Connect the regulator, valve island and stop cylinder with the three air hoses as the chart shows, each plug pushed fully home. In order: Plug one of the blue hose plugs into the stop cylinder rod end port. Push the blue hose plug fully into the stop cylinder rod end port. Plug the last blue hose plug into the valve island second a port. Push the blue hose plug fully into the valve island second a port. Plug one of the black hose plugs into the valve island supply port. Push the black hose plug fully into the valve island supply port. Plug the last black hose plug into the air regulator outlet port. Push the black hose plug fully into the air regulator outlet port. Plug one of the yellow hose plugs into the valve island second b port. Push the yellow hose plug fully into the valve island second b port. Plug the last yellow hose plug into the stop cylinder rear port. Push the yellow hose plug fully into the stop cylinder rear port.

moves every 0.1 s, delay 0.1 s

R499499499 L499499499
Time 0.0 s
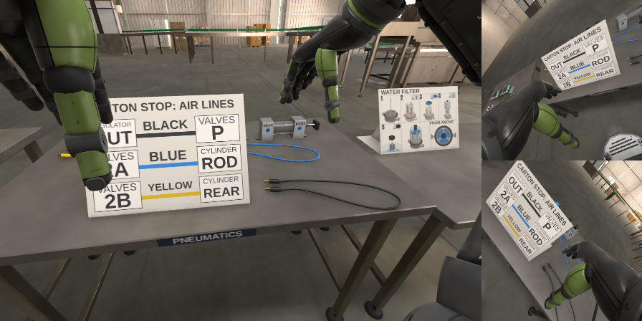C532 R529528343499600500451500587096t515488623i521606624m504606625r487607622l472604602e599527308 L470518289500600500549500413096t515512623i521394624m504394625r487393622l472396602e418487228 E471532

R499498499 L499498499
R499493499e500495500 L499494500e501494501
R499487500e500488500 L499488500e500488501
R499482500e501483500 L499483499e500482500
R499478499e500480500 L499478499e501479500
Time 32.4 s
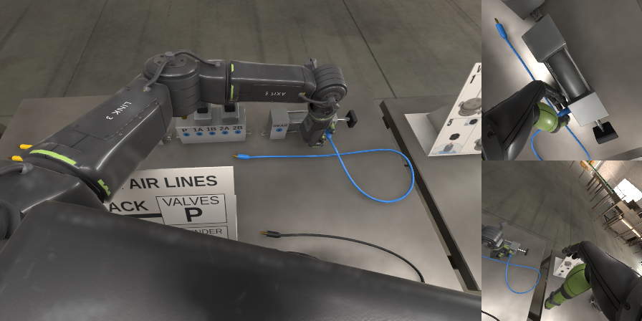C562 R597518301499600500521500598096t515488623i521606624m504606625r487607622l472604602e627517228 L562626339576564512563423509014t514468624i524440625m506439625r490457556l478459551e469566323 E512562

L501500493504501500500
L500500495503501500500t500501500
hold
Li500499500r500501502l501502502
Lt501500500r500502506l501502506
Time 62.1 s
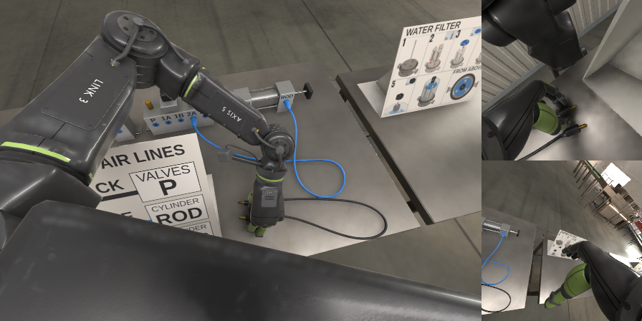C562 R597518301499600501521500598096t515488623i521606624m504606625r487607622l472604602e627517229 L506636281483599499496500600023t515472624i524434625m506435625r490460566l479461560e455554329 E512562

Lt500495500i500504500m500505500
L499501500t500496500i500504500m500505500
Lt500496500i500504500m500504500
Lt500501500i500505500m500499500
Lt500499500i499501500m500500501
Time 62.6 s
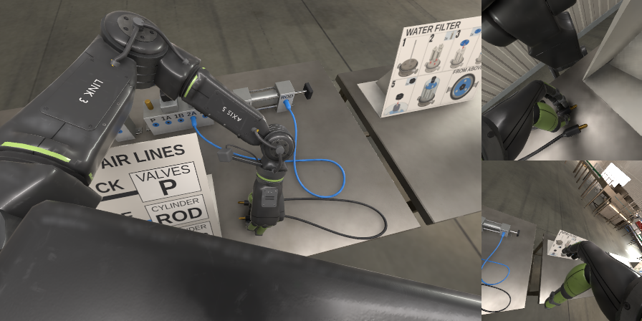C562 R597518301499600501521500598096t515488623i521606624m504606625r487607622l472604602e627517229 L506636281483599499496500600012t515467625i524440625m506440625r490460566l479461560e455554329 E512562

Lt501490497i499503499m500504499r500500499l500500499
Lt502481494i498505497m500508497r500500497l500500497
Lt503477491i498509496m499510495
Lt502479492i498510496r500500497
Lm499510496r500500497l501499497
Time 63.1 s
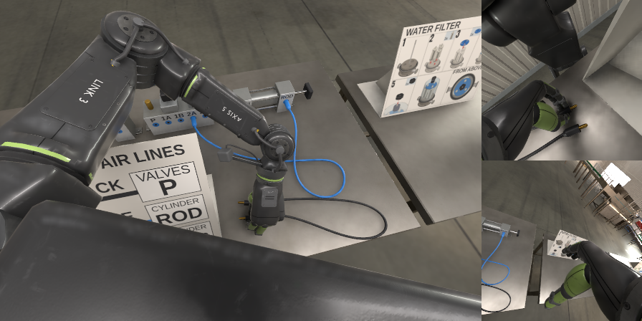C562 R597518301499600500521500598096t515488623i521606624m504606625r487607622l472604602e627517229 L506636282483599499496500600009t515465624i523441625m507441625r490460564l479461557e455554329 E512562

hold
Lr500500497
Lr500499497l500500498
hold
Lr500499497l500500498
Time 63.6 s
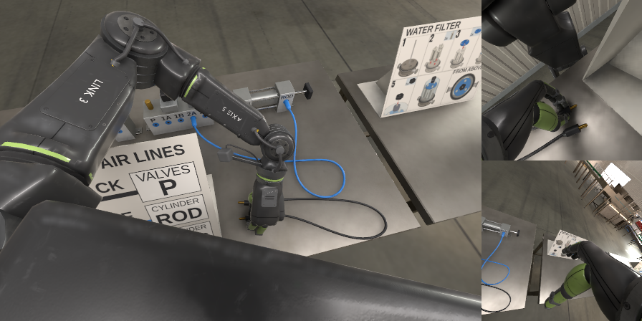C562 R597518301499600500521500598096t515488623i521606624m504606625r487607622l472604602e627517229 L506636282483599499496500600009t515465624i523441625m506441625r490460560l479460554e455554329 E512562

hold
hold
L499496499t501480493r500499499l500499499
L500490500
L502483500500501500500
L504478501500504500500
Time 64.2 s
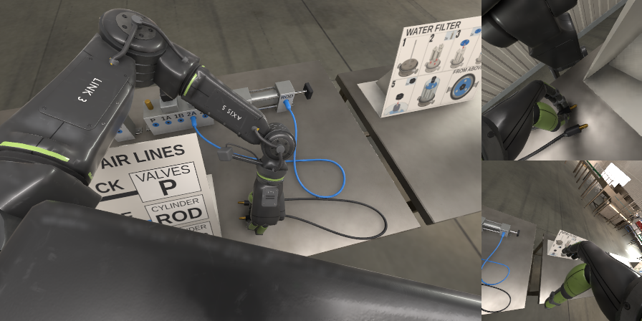C562 R597518301499600500521500598096t515488623i521606624m504606625r487607622l472604602e627517229 L507634282483599499496500600009t515465624i523441625m506441625r490458557l478459551e455552329 E512562

L505475501501509500500
L505476503501515501500
L505478503501523500500r499499499l500499499
L504481504502529499500
L502483504502532500500
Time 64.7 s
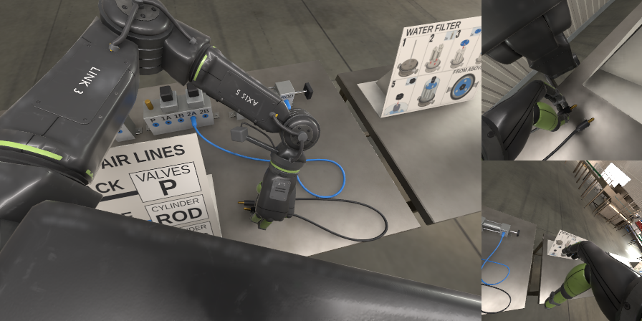C562 R597518301499600500521500598096t515488623i521606624m504606625r487607622l472604602e627517229 L510622283484599504519499598009t515464624i523441625m506440625r490458556l478459551e462545328 E512562

L501484505502533500500e522502494
L500484505502534499500e515515496
L500484505502534498500e511520496
L500484505502534498500e510521496
L500484505502534498500e511506496
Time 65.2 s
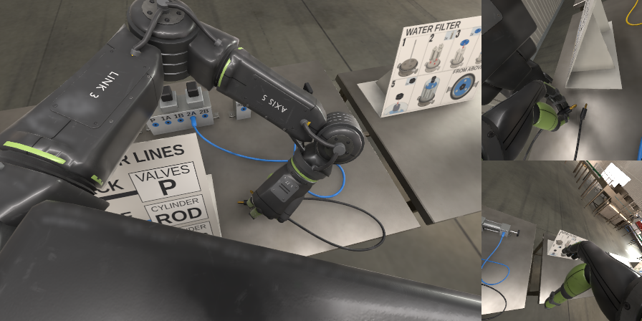C562 R597518301499600500521500598096t515488623i521606624m504606625r487607622l472604602e627517229 L511613287493598516574495567009t515465624i523441625m506441625r490457556l478458550e471548326 E512562

L500484506502534498500e513492495
L500484506502534498500
L501484506501533498500
L500484507500533498500e501478499
L499484508500533498500e497478500
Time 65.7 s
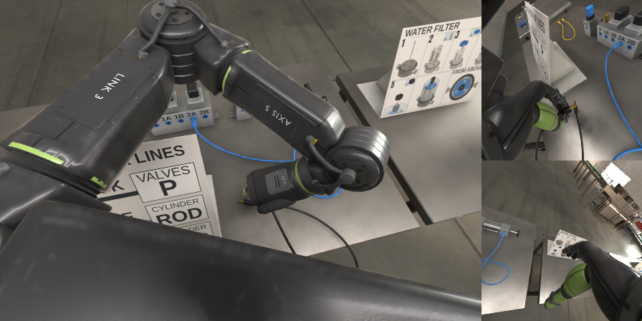C562 R597519301499600501521500598096t515488623i521606624m504606625r487607622l472604602e627518229 L512605291509598518599490509009t515465624i523441625m506441625r490457556l478458550e475546324 E512562

L497485510500530498500e492483501
L493487517500522498500t501481493m499511495e482482504
L489489525500514498500e472474505
L483492535499503498500e463465503
L477495542499494498500e458464500
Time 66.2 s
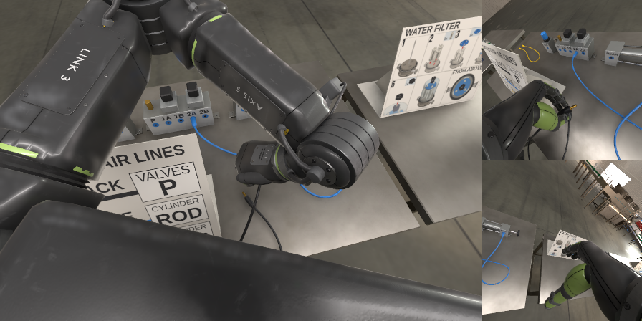C562 R597518301499600501521500598096t515488623i521606624m504606625r487607622l472604602e627517229 L511598299520597511591486462009t515465624i523441625m506441625r490457556l478458550e467533326 E512562

L474496547499488498500e456477500
L472497549499485498500e457488500
L471498550500484498500e461495499
L471499549500485498500
L467502541500486498500
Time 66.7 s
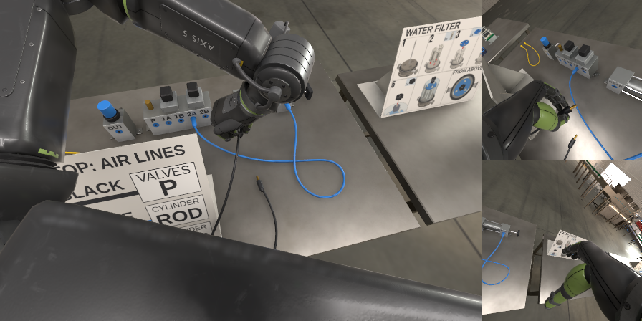C562 R597518301499600501521500598096t515488623i521606624m504606625r487607622l472604602e627518229 L498596325521597513597481482009t515465624i523441625m506441625r490457556l478458550e443522326 E512562

L462506531501486497500
L455513518501488496500
L449518507500490496500
L444522499500491496500
L442525494500491496500
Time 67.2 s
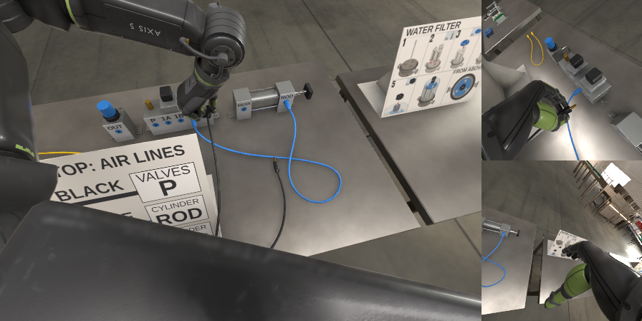C562 R598518301499600500521500598096t515488623i521606624m504606625r487607622l472604602e627518228 L476602341523596518597475506009t515465624i523441625m506441625r490457556l478458550e419528322 E512562

L442525493500492496500e449515473
L444525493500492496500
L450525494500493497500
L458525495500494497500
L470522498500496498500
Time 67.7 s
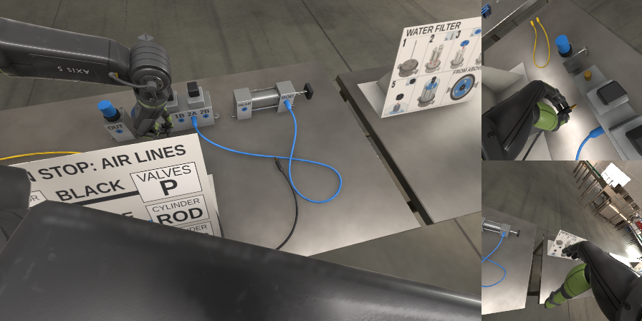C562 R598518301499600501521500598096t515488623i521606624m504606625r487607622l472604602e628518228 L446616338528594522592468520009t515465624i523441625m505441625r490457556l478458550e392537307 E512562

R500499499 L481518500500498499500
L491513501e496510496
L497508501e498508499
L500503500e501506501
Le501501501
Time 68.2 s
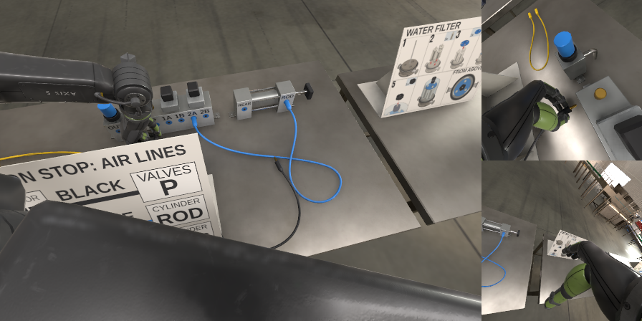C562 R598518301500600500521500598096t515488623i521606624m504606625r487607622l472604602e628518229 L437626339529593523591466524009t515465624i523441625m505441625r490457556l478458550e386543301 E512562

hold
hold
Lt500481493i499509497m500511494
hold
hold
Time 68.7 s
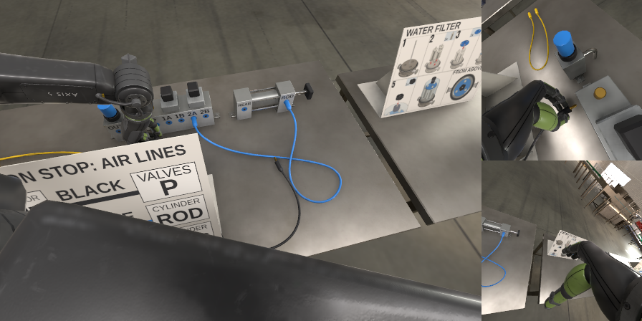C562 R598518301500600501521500598096t515488623i521606624m504606625r487607622l472604602e627518229 L437626339529593523591466524009t515465624i523441625m506441625r490457556l478458550e386544301 E512562

L500499499
hold
hold
L500499499
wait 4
L500499501500501500500
L500499503499502500500
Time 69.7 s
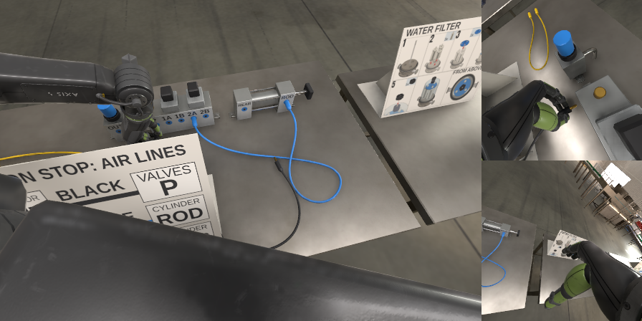C562 R598518301499600500521500598096t515488623i521606624m504606625r487607622l472604602e627518228 L437626339529593523591466524009t515465624i524441625m506441625r490457556l478458550e386544301 E512562

L499498506499503500500
L499498507499503499500
L499499506499502499500
L499499504
hold
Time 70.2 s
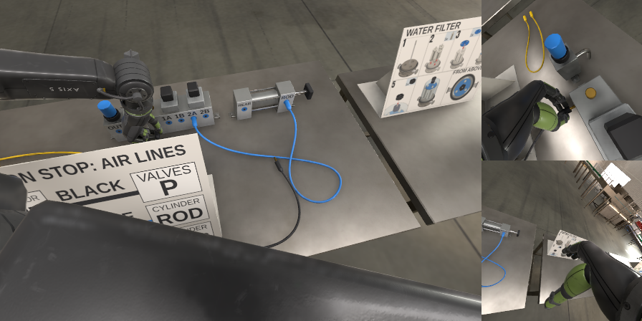C562 R598518301499600500521500598096t515488623i521606624m504606625r487607622l472604602e627518228 L437626342531593520591465521009t515465624i524441625m506441625r490457556l478458550e386543302 E512562

L499499500
hold
hold
hold
L500499502
L499499504
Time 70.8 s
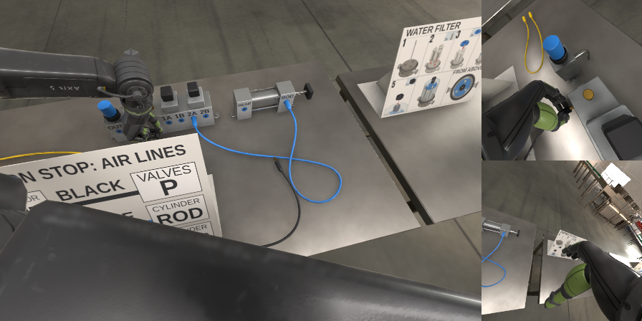C562 R598518301499600500521500598096t515488623i521606624m504606625r487607622l472604602e627518229 L437626342531593520592465521009t514465624i524441625m506441625r490457556l478458550e386543302 E512562

L499498505
L500498507
L500498508
L500499508
L500499505
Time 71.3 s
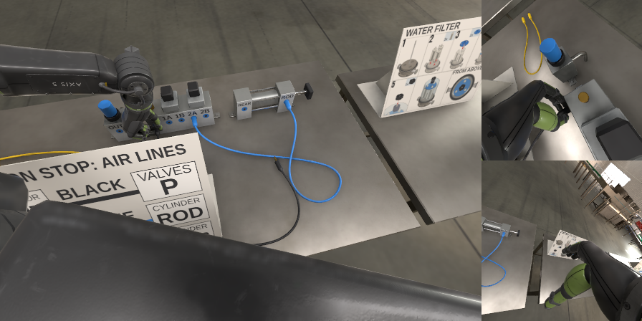C562 R598518301499600501521500598096t515488623i521606624m504606625r487607622l472604602e628518229 L436625345531593519591466521009t513465624i524441625m506441625r490457556l478458550e387543303 E512562

hold
hold
Lt503481493
L501499503t502486495i499507498m500508496
L501499500t501495499i500502500m500503499
L501499497t500501500i500499500m500499500
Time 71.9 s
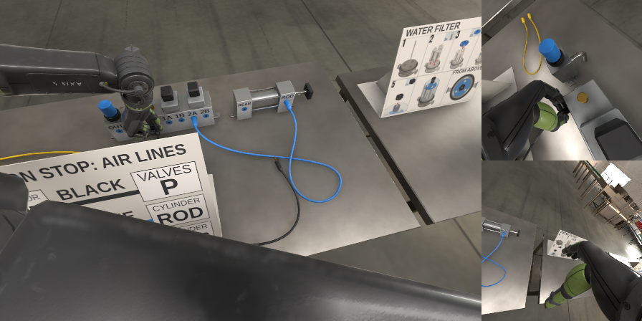C562 R598518301500600501521500598096t515488623i521606624m504606625r487607622l472604602e628518229 L436625345531593519592466521009t513465624i524440625m506441625r490457556l478458550e387543304 E512562

L501500496t499503500i500497500m500497500
L502500495t499504500i500496500m500496500
L502501493499500500500
L502501492498500500500
L501501493t501502500i500501500m500501500r500501504l500501503
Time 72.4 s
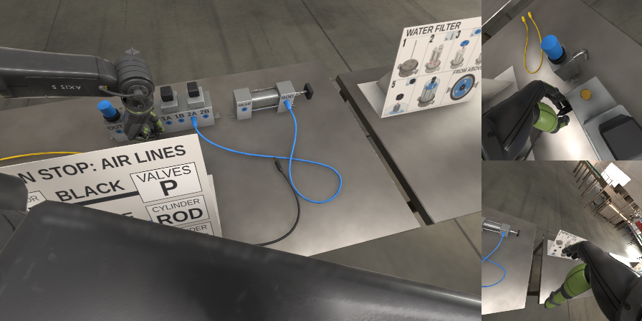C562 R598518301500600500521500598096t515488623i521606624m504606625r487607622l472604602e627518228 L437626342531593519592466521018t513469624i524436626m506436625r490457556l478458550e387543303 E512562

L501501495i500501500m500501500
Lt502501500m500500501r500502507l501502506
Li500499500m500499500l501501503
Lr500500504l501502503
Lr500500502l501501503
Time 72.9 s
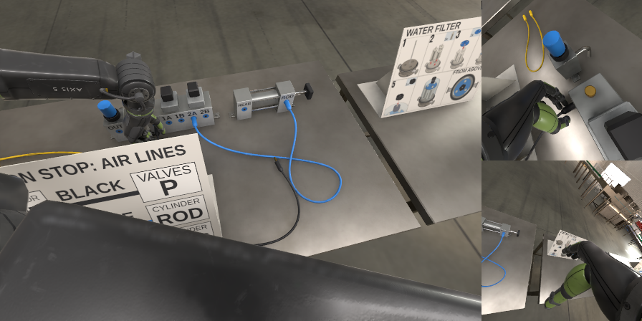C562 R598518301499600500521500598096t515488623i521606624m504606625r487607622l472604602e627518228 L437627341531593518592466521019t515471624i524436626m506436625r490459563l478460556e387544303 E512562

Lt500495500i500506500m500505500r500500503l500501503
L499499498i500506500m500504500
L499499498500501500500t500495500i500506500m500505500
Lt500495500i500501500m500505500
Lt500500499
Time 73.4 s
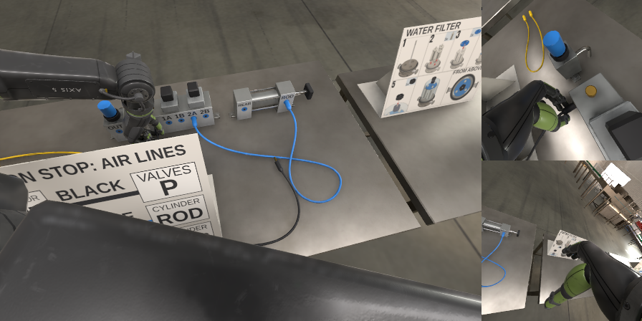C562 R598518301500600500521500598096t515488623i521606624m504606625r487607622l472604602e628518228 L437627341531593518592466521011t515467625i524440626m506441625r490459566l478461559e387544302 E512562

Lm500505500
Lm500505500
Lm500505500
Lt501492498i499506498m500503498
L500499502t502479493i497512495m499508494r500500497l501499498
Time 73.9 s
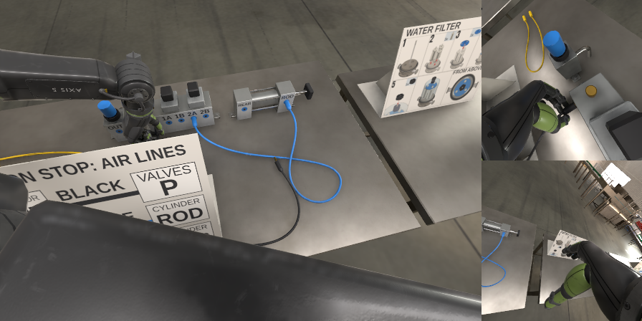C562 R598518301500600500521500598096t515488623i521606624m504606625r487607622l472604602e628518228 L437627341531593518592466521009t515468624i524440626m506447626r490459566l478461559e387544302 E512562

L500498505t503474490i497514494m499510493l501499497
Lt504471488i497516494m499512493r500500497
L499498504t506468485i497518493m499514492r500500497l501499498
Lt506464481i496520491m498516490l501499498
Lt507460477i496523489m498519488r500500497l500500498
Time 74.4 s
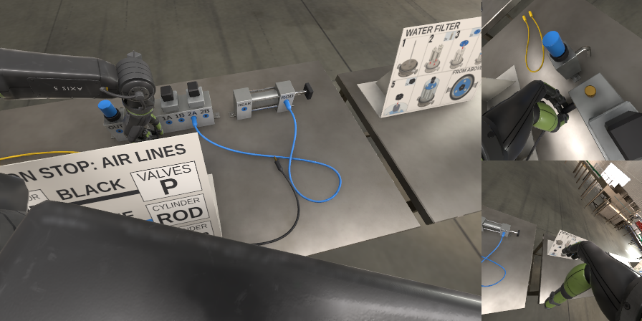C562 R598518301499600501521500598096t515488623i521606624m504606625r487607622l472604602e627518229 L437627342531594517592466521004t513464623i523442625m506448624r490459562l479460556e387544304 E512562

Lt509457474i498526488m499521487l500500498
L499498504i501526488r500499497l500500498
L499498506l500499498
L499498509t509457474i497527487r500499497l500499498
L499497511501500500500
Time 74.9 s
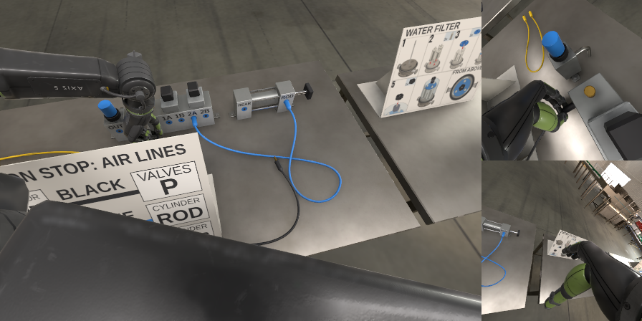C562 R598518301499600501521500598096t515488623i521606624m504606625r487607622l472604602e628518229 L437627342531594516592466521002t513462623i523442626m505448624r490458558l478459552e387544304 E512562

L499496513
L499497515i495528487m499521487r500499499l500499499
hold
hold
hold
Lt509457473m498522486
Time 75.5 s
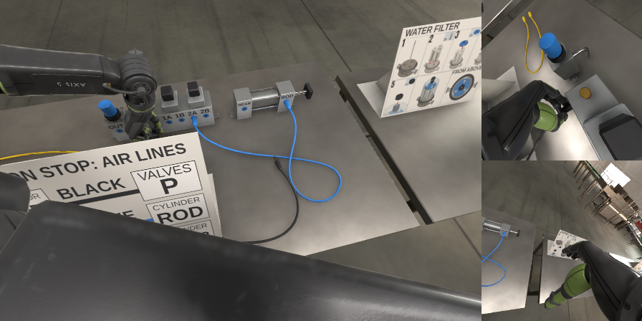C562 R598518301499600501521499598096t515488623i521606624m504606625r487607622l472604602e627518230 L437627344531594516592466522002t513462623i525441627m505449624r490457556l478458551e388544305 E512562

L499497507t508461477i494526487m499519488l500501501
L500497500t505478490i497514493m500507495r500501502l501502502
L500498497t503500500i499500498m500493500r500502507l501501505
Lt502509502i500495499m500488501r500502509l501502505
L499498499t501510501i499495499m500488501
Lt501510501r500500504l500500502
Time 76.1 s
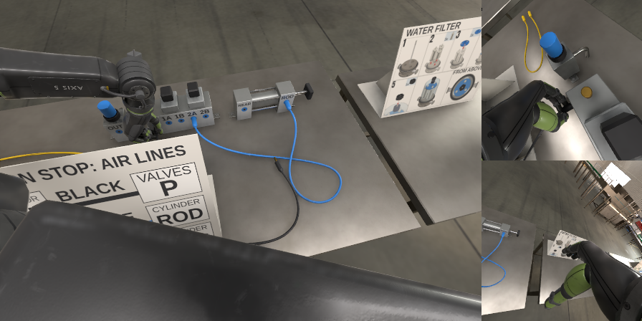C562 R598518301500600500521500598096t515488623i521606624m504606625r487607622l472604602e628518228 L437627342531594517592466521009t514464623i524438626m506442624r490460562l479460555e387544303 E512562

L499499498t500503501m500497501l500500502
Li499500500m500501500
Lt500498500i500501500m500501500l500500502
hold
hold
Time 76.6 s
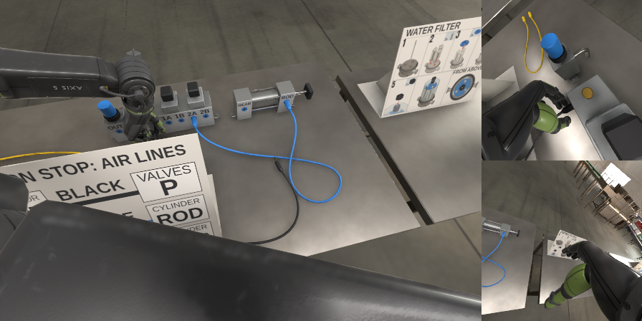C562 R598518301499600501521500598096t515488623i521606624m504606625r487607622l472604602e628518229 L437626342531594517592466521021t515472625i523435625m506435625r490460566l478461558e387544303 E512562

L499497498l501501501
L498494497i500499500
L497489495
L498485493
L504480491500500501500
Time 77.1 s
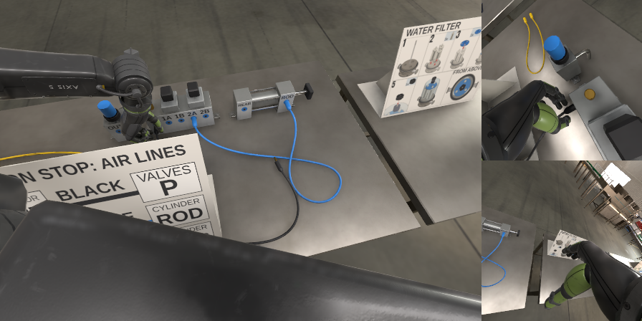C562 R598518301499600500521500598096t515488623i521606624m504606625r487607622l472604602e627518228 L436624341531594517592466521020t515471624i524435625m506435625r490460566l479461560e386543301 E512562

L511478490500500502500e504489504
L524478490499501503500
L537480490498501505500
L549484489498501506500
L556488488498501507500
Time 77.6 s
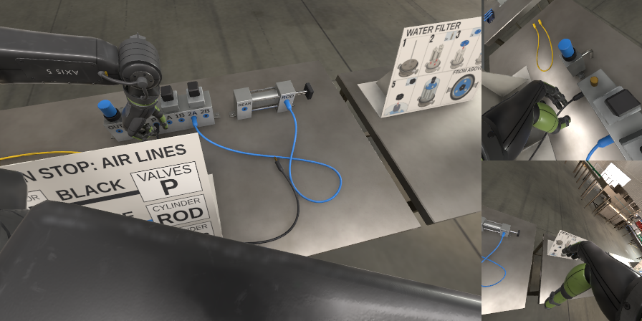C562 R598518301500600500521500598096t515488623i521606624m504606625r487607622l472604602e628517229 L446613336526595516593471520020t515471624i524435625m506435625r490460566l479461560e392538307 E512562

L559489487498500507500e564489538
L560489487498500507500e570490532
L560489487498501507500e572492524
L560490487498502507500e576486515
L559490487498501507500e576483506
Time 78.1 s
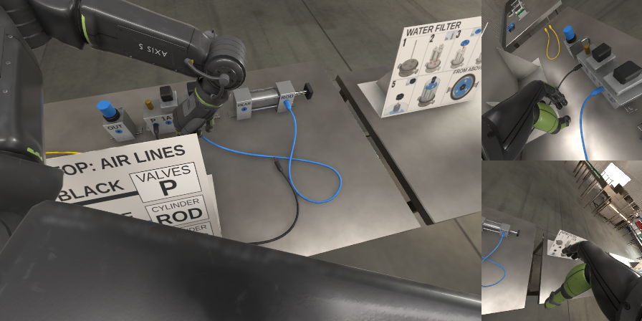C562 R598518301500600500521500598096t515488623i521606624m504606625r487607622l472604602e627517228 L477607329512598512597485520020t515471624i524435625m506435625r490460566l479461560e427533326 E512562

L557489488498501506500e574483497
L551491489499501506500e563492493
L542492491499501505500
L530495493499501503500e532510495
L518496496e518513498
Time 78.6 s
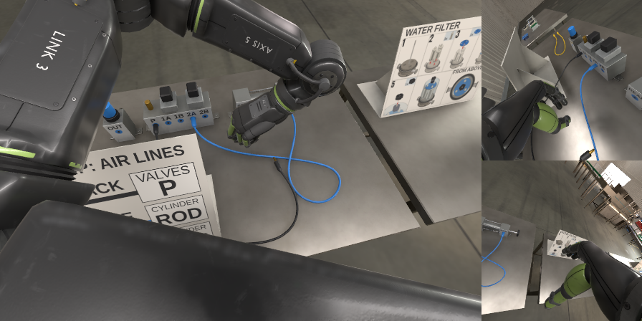C562 R597519301499600501521500598096t515488623i521606624m504606625r487607622l472604602e627518228 L506603323499600509598499519020t515471624i524435625m506435625r490460566l479461560e464528325 E512562

L507498498500500500500e508510500
hold
hold
hold
B500499500
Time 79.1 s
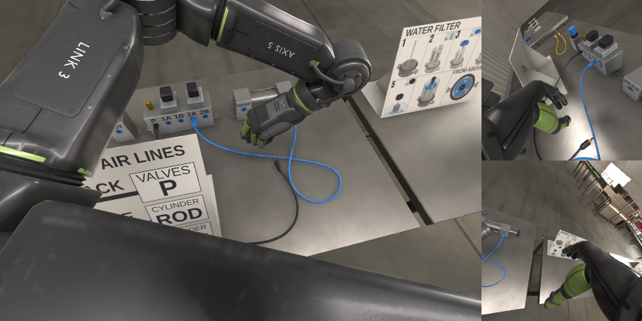C562 R597519301500600500521500598096t515488623i521606624m504606625r487607622l472604602e627517228 L512602322498600508598500519020t515471624i524435625m506435625r490460566l479461560e468531325 E512562

B499494504
B497483510
B494471517
B493462523
B492456527
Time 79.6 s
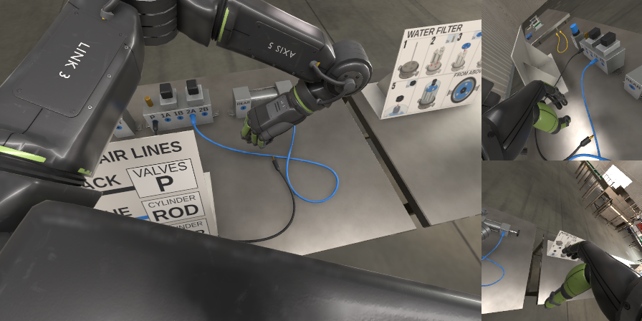C562 R598518301500600500521500598096t515488623i521606624m504606625r487607622l472604602e629518227 L512602322499600508598500519020t515471624i524435625m506435625r490460566l479461560e471531324 E512562

B492452528
B492452529
B492455527
B493462523
B495471518
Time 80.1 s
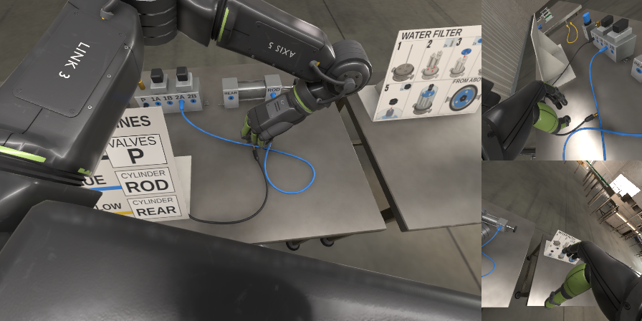C562 R597519301499600501521500598096t515488623i521606624m504606625r487607622l472604602e626518229 L511602322498600508598501519020t515471624i524435625m506435625r490460566l479461560e467531325 E512562

B497482511
L496499500
hold
hold
hold
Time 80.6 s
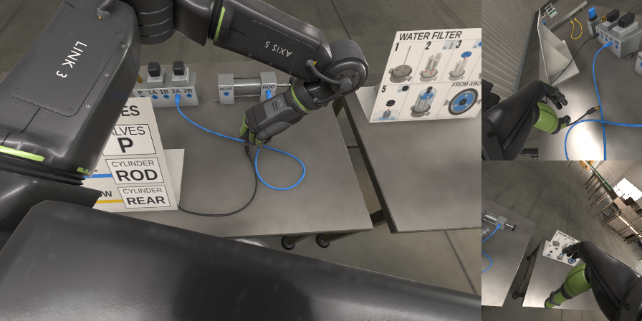C562 R596519301499600500521500598096t515488623i521606624m504606625r487607622l472604602e626517229 L510602322498600508598500519020t515471624i524435625m506435625r490460566l479461560e467531325 E512562

hold
hold
hold
hold
hold
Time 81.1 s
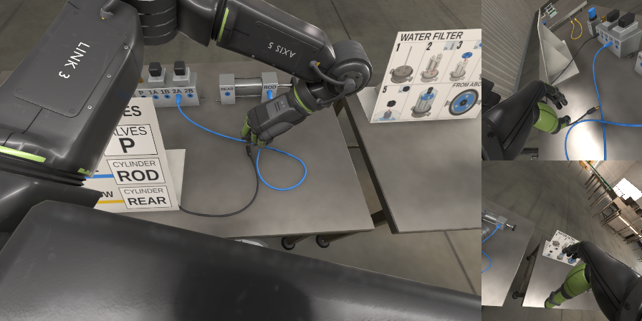C562 R598519301499600501521500598096t515488623i521606624m504606625r487607622l472604602e626518228 L512602322498600508598500519020t515471624i524435625m506435625r490460566l479461560e468531325 E512562

hold
L498506504t500504500i500497500m500497500
L497513510
L495524518t500503500m500497500
L493532523
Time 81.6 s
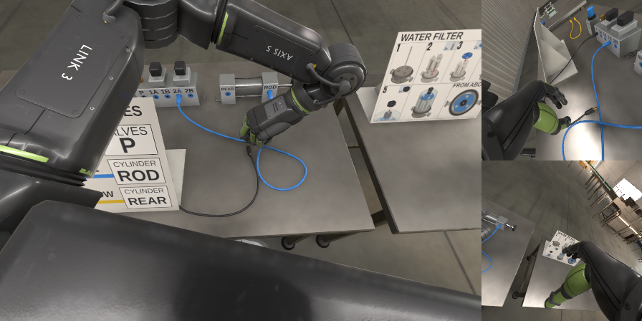C562 R597519301499600501521500598096t515488623i521606624m504606625r487607622l472604602e627518228 L511605324498600508598500519025t515473624i524433625m506433625r490460566l479461560e468533325 E512562

L493535521
L495532516
L497522509
L498513502e500514501
L499505499
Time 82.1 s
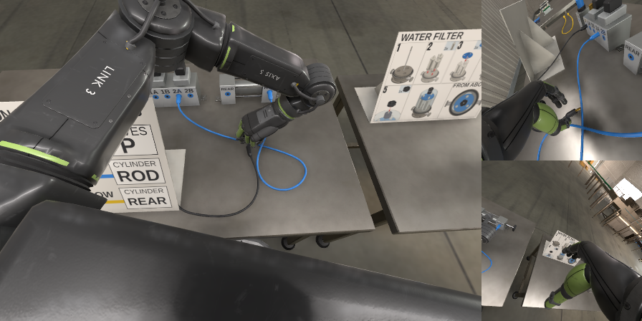C562 R597519301499600500521500598096t515488623i521606624m504606625r487607622l472604602e627518228 L509622334498600508598500519027t515474624i524432625m506432625r490460566l479461560e469544326 E512562

hold
hold
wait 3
L498499499
hold
L498499500
